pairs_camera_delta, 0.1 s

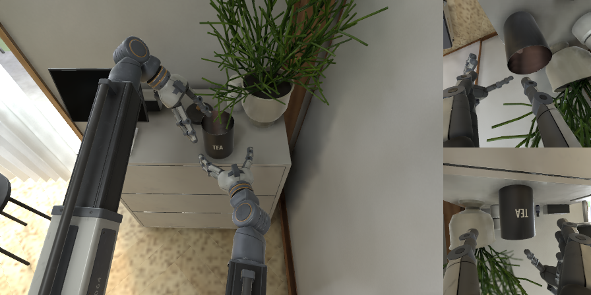R 14 25 755, -21 -54 82, -97 20 -12, 126, tips 0 -75 146, 12 74 147, -12 74 147. L -54 -93 734, 66 52 55, 36 -85 37, 77, tips 0 16 156, 12 -74 147, -12 -83 143. Camera 1454, -2 -59 -81

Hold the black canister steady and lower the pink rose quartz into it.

R: position x=+0 y=+0 z=+0 thumb thumb_x=+0 thumb_y=+0 thumb_z=+0 index index_x=+0 index_y=+0 index_z=+0 middle middle_x=+0 middle_y=+0 middle_z=+0 | L: position x=-1 y=+1 z=-1 grip=-1 thumb thumb_x=+0 thumb_y=+0 thumb_z=+0 index index_x=+0 index_y=+0 index_z=+0 middle middle_x=+0 middle_y=-2 middle_z=-1
